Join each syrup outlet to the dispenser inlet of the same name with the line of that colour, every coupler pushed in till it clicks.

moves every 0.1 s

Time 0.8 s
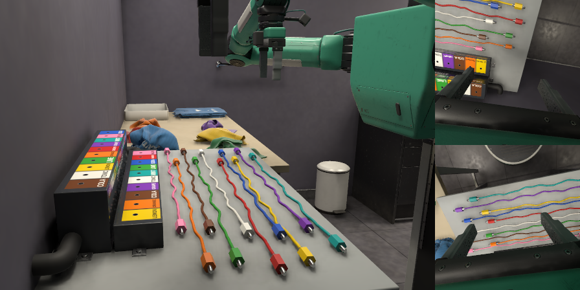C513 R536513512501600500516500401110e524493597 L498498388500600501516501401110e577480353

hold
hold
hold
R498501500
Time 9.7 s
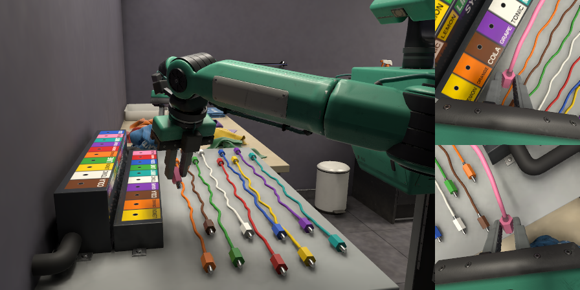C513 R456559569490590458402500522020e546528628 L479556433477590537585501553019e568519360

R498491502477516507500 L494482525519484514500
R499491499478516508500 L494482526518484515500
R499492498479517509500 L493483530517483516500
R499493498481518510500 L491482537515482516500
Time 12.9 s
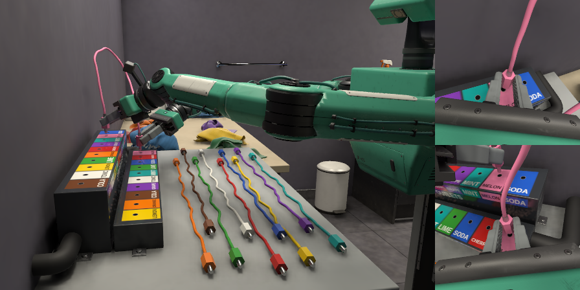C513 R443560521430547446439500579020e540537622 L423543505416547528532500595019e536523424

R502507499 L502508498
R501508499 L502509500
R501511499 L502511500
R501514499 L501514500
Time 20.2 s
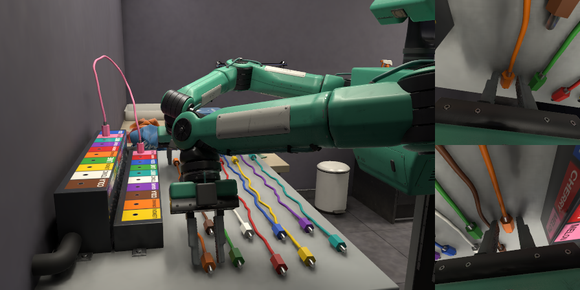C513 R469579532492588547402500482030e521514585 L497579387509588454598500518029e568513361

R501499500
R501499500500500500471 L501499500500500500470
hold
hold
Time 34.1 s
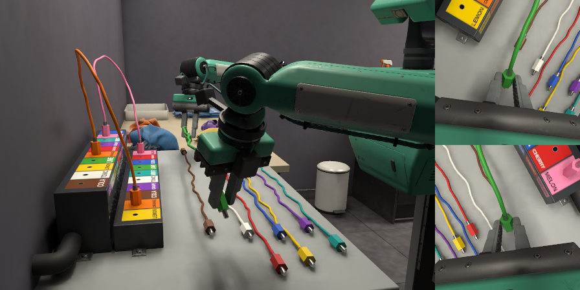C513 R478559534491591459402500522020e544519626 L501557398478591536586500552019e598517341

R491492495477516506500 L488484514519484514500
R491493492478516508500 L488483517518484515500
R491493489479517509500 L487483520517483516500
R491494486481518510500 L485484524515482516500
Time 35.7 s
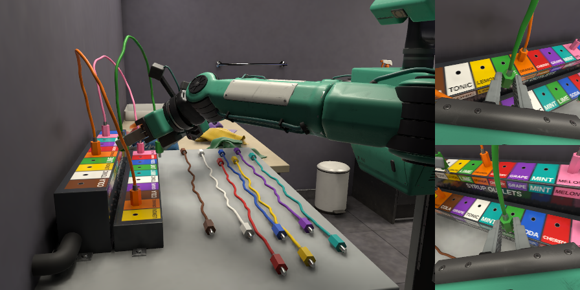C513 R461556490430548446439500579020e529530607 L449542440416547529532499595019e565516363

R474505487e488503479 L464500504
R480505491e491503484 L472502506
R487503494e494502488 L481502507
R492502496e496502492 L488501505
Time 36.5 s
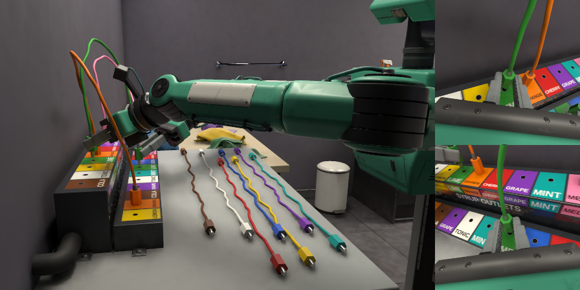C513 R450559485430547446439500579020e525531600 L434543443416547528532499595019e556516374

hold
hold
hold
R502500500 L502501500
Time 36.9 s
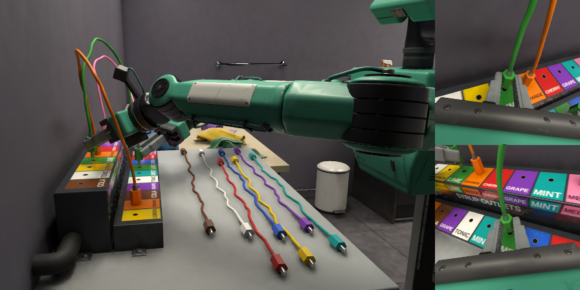C513 R450559485430547446439500579020e525531600 L434543443416547528532499595019e556516374

R502502499 L502503499
R501505499 L502505499
R501507500 L501507500
R501509500 L501509501
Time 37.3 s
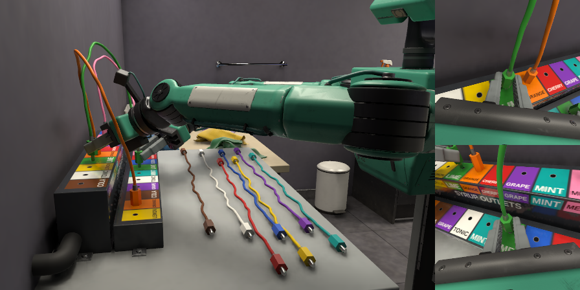C513 R450561485430547446439500579020e525533599 L434545443416547528532499595019e556518373

R501510500 L501512500
R501514500 L502514500
R501515500 L502515500
R501514500 L501515500499500498500
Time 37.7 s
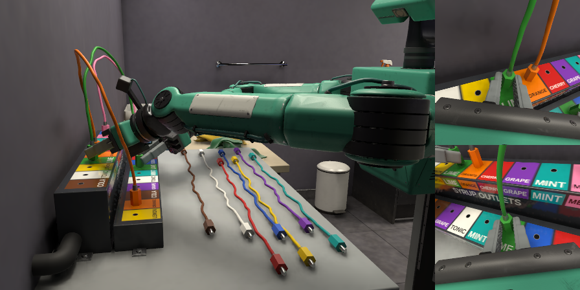C513 R450564485429545446439500579020e525536599 L434548443415545528532500595019e556521373

R501510500 L501510500
R501504500 L501504500
R501498500e498490497 L501498500
R501497500 L501497499
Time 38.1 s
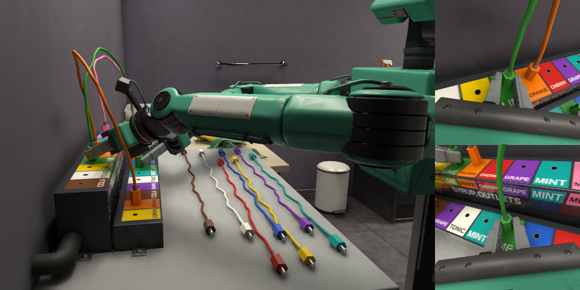C513 R450564485430547446439500579020e525535599 L434549443416546528532500595019e556520373

hold
hold
R501497500500501501514 L502497499499500500514
R501497500500501501510 L502497499500500500510
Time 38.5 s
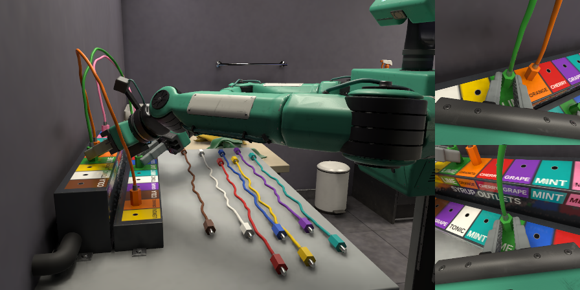C513 R450564485430547446439500579021e525534599 L434548443416547528532500595025e556520373

hold
hold
R501500500
hold
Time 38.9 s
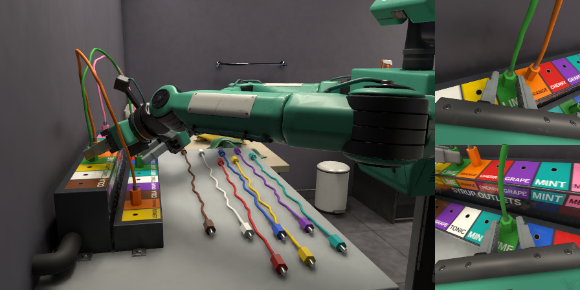C513 R450564485430547447440500580030e525534599 L434548443416547528532499595029e556520373

hold
R508496505 L511495496e505495494
R514494510 L522492492
R519491514 L534488493
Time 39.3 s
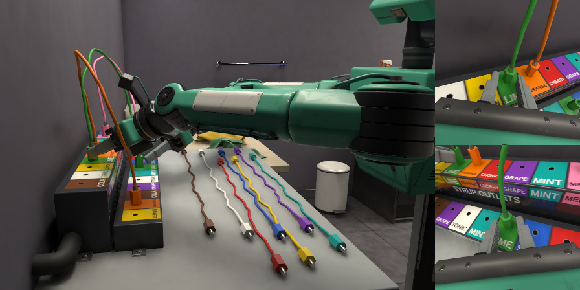C513 R453562487430547447440500580030e526533602 L438546441416547528532500595029e559518370

R521490515 L541489496
R521488515501499499500 L544490499e522495479
R522488514 L546493501
R523487516502499499500 L550496501499500499500
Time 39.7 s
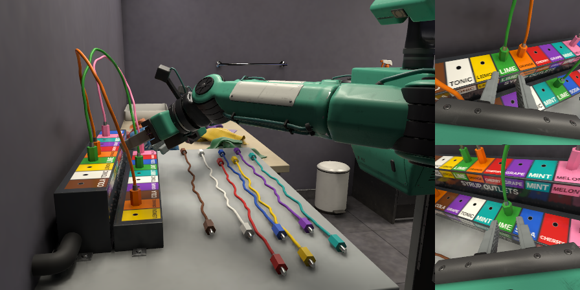C513 R462558493430548447439499579030e531531610 L456543440416547528532500595029e569517359

R522488520504498499500e512485519 L553499499498501498500e526499479
R516494536510495496500 L552502494494504495500e527490482
R510500553516491494500 L548507489489508490500
R506504561520489492500 L537513485485511486500
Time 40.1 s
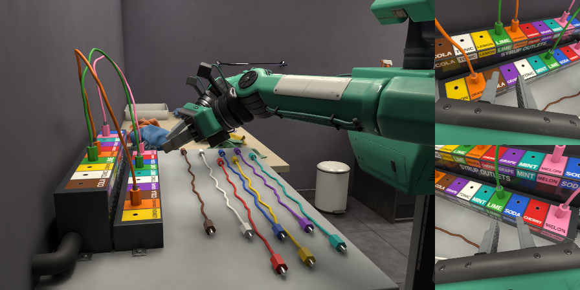C513 R469555508437558449433492574030e540523621 L478544437421555528537506593029e581513351

R503505562523488491500 L528517483482512484500
R502507556523487490500 L520519482481513483500
R501508551523487490500 L516519484481513482500
R501507546524487491500 L513519485481513482500
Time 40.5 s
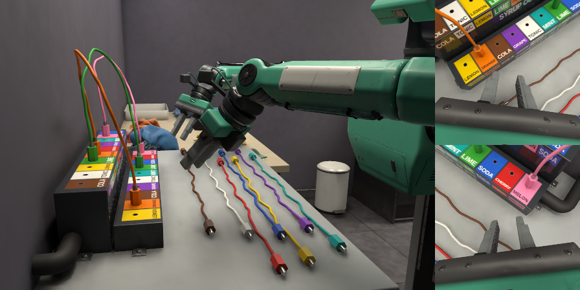C513 R471559532455581462419481555030e548518629 L487552429442578522556519580029e584508350

R501507542524487491500e497488495 L512518486481513483500
R501507537524488491500e493488491 L510517488481513483500
R501507533524488491500e490490488 L509516489481513483500
R501508530524488491500e487490484 L509516490481513483500
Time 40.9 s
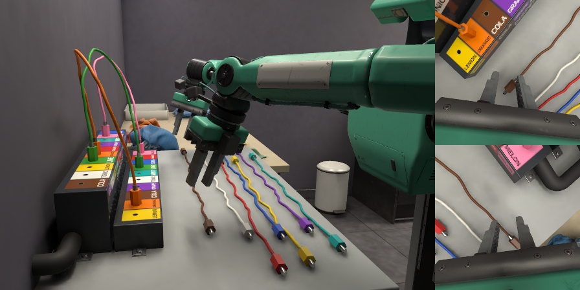C513 R471562548472595485408477532030e547514627 L491560424467594507576522561029e577504356

R500507526523488491500e486489482 L509514491481512484500
R501507521523488491500 L509513493481512484500
R502509519524487491500 L508512494481513484500
R501511517524487492500 L507513494481513483500
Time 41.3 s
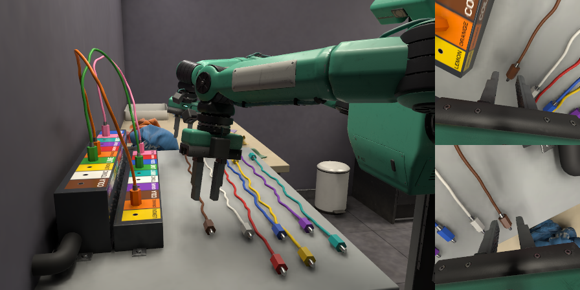C513 R472566558485598515401484506030e541510620 L495566421489598483591517539029e567500366

R501513514522488492500 L506514495481512484500
R501512511519490493500 L505512496484510486500
R501510509516492494500 L505509497487509489500
R502507506512494496500 L504506497490507492500
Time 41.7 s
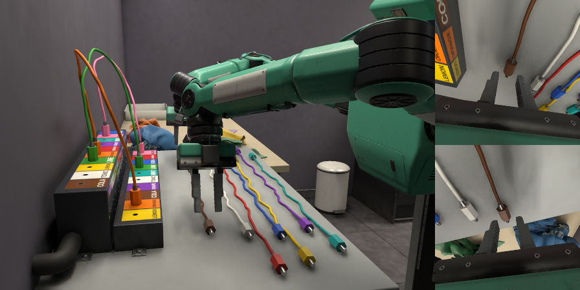C513 R471572564492591540401496488030e535509612 L496572419505592460598504521029e558500377

R502504503508496497500 L503504498493504495500e490499515
R501501502505498499500 L502502499496502497500
R501500500502499500500
hold
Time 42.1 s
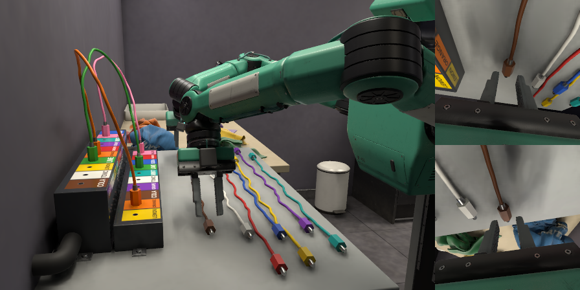C513 R472573565492588547401500484030e534509610 L497573419508588453599500516029e556499381

hold
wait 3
L501500499
hold
hold
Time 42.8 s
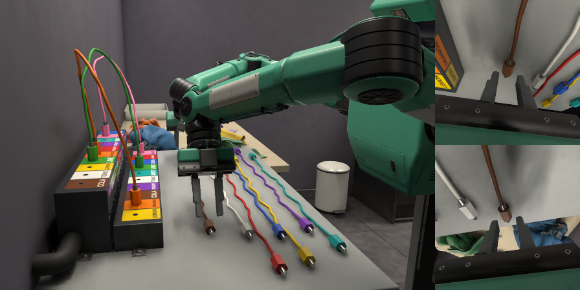C513 R472573564492588547401500484030e534509610 L497573418508588454599500517029e556499381

hold
R502505500500498500500 L501505499
R503511500500496500500 L501511499
R502513500 L501513499500499500500
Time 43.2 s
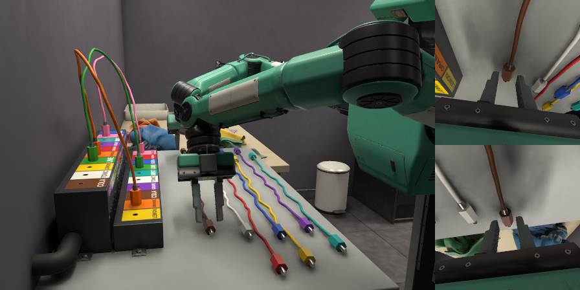C513 R472577564491588546402500480030e534510610 L497577418508588454599500517029e556501381

R501511500 L501511500
R501506499 L501507500
hold
hold
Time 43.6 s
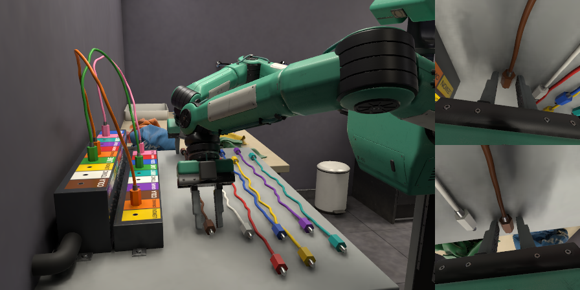C513 R472579564491588547402500480030e533511610 L497579418509588454598500517029e555502381

R501499500500500500471 L502498500500500501471
hold
L501499500
hold
hold
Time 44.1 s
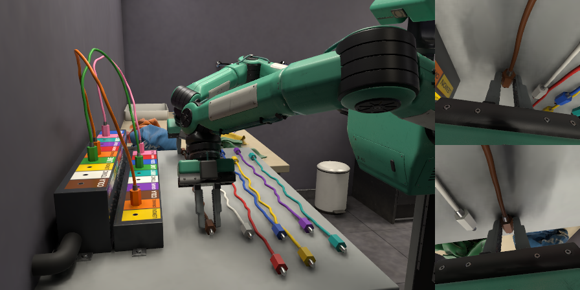C513 R472579564491588547402500480020e533511610 L497579418508588454598500517019e555502381

hold
R502485499494500499500e504494504 L501486500507500501500
R502472497487501498500 L500473500513499502500
R502468491480504497500 L501470496520496504500
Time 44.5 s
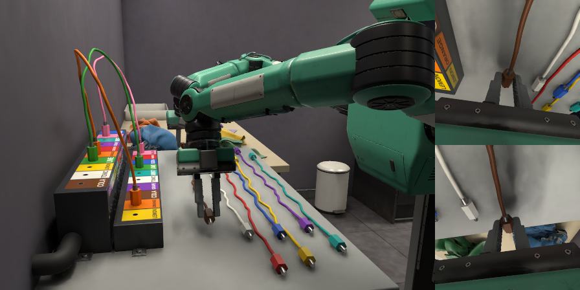C513 R472572563493594535402500482020e536509613 L497572419507594466598500519019e558501377

R502475486476507496500 L501476492524493506500
R501480482474509496500 L500481489526491507500
R501484480473511497500 L500483488526490507500
R502486476473512498500 L500483485525489508500e533514467
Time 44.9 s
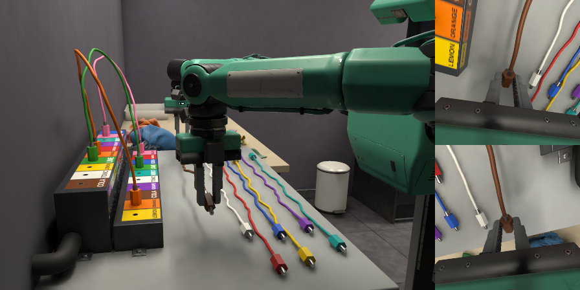C513 R472564556500600497400500496020e540512620 L496564414499600504595500532019e572505361

R502488473474513500500 L500483482524488510500e536515468
R502489469475514501500 L500484479523487511500e538518469
R502490464475514502500 L499485477522486511500e539520472
R502491460475515504500e507510509 L498484476521485512500e539519475
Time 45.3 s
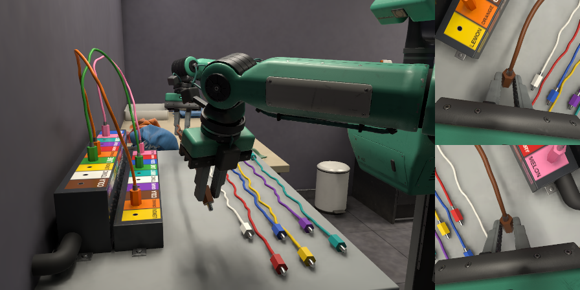C513 R472559541493592461401500517020e544516625 L495557404479592534586500551019e588511347

R502492457476516505500 L498484475521484513500e540519478
R502492455477517506500 L499484476519484514500
R502494453478518508500 L498483476518484515500
R503495448479518510500 L498483478516483516500
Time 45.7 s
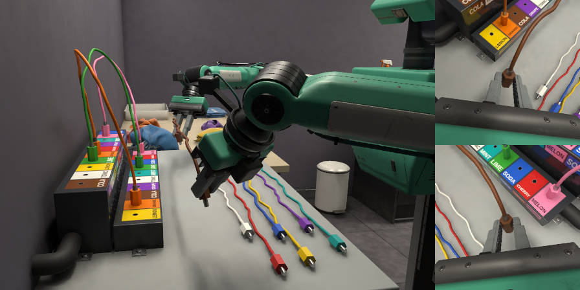C513 R472556522471573439409499542020e546520628 L494550394452572549571500570019e606519338

R504494442481518510500 L497483480514482515500
R507495438486516508500 L494486489509484512500
R510497435490513506500e470494463 L491489499505486509500
R513498436494511505500e467499457 L489491510503487506500
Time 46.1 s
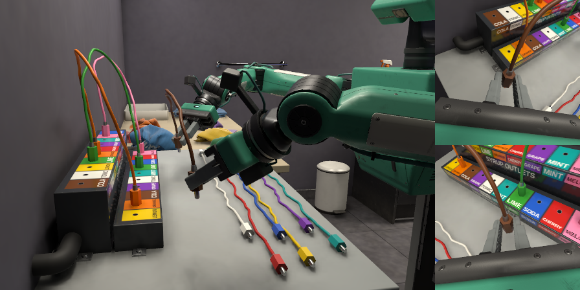C513 R474555495450558435421500561020e538519619 L491545390430557544553500585019e616523335

R517498436496510504500e465506449 L488492517503489505500
R519498437496510504500e466511443 L485492521502490505500
R520498438496509504500e470510441 L483493521502490505500
R520498439496509504500e473509435 L480495520502491504500e475490508
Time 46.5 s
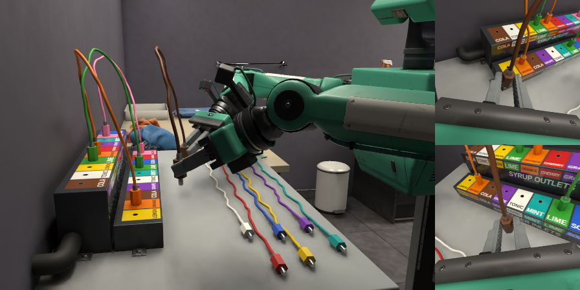C513 R481555468438552441430500572020e524522596 L484543399421550534540500592019e611520337

R516498441497509503500e478508432 L475496517502492504500
R501499447497508503500e484508437 L465496512501493503500
R484501456498507502500 L457500507501495502500
R470501468499504501500 L455499504
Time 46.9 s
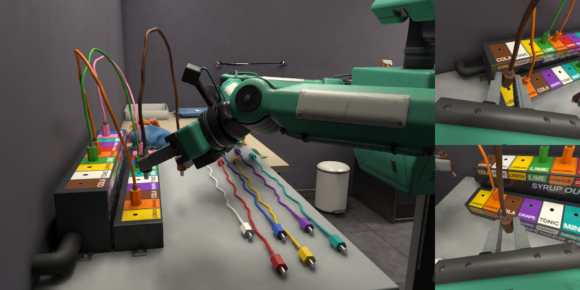C513 R479555446430548447439500579020e516525570 L467542403416547528532499595019e597516342

R464503477499501501500 L458500501
R465503482e499503480 L459498500
R468504485 L459498500e464498521
R473504488 L464500503
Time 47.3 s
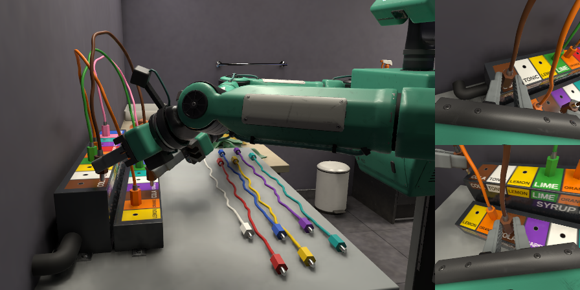C513 R464557437430547447440500580020e515526559 L449542403416547528532499595019e582516350

R480504491 L472500506
R486505495 L480502507
R490502498 L487500506
R495500501 L495499504
